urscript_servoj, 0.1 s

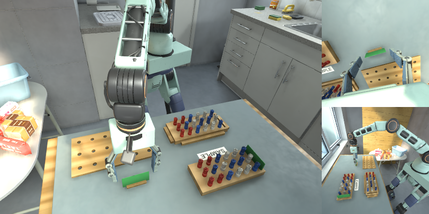R joints 44 58 9 56 -8 67 -19, 538 -419 80, 0 0 -100, -29 -96 0, 100. Torso joints 349. Base. Camera 828 -549 563, -63 46 -63, 56 83 4
servoj([0.7625, 1.0127, 0.1585, 0.9691, -0.1464, 1.1681, -0.3284])
rq_move(71)
set_torso([0.349])
set_base([0.000, 0.000, 0.0000])

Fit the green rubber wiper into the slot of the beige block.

servoj([0.7630, 1.0163, 0.1590, 0.9707, -0.1476, 1.1626, -0.3329])
